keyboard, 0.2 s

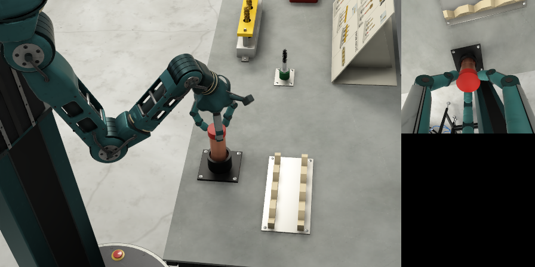R -57 1162 1167, 1 100 0, -77 0 -63, 42, tips 0 -29 152, 26 15 151, -25 14 152. Base. Camera 1308, -6 71 70, 100 8 0

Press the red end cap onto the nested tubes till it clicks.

> f1 x15
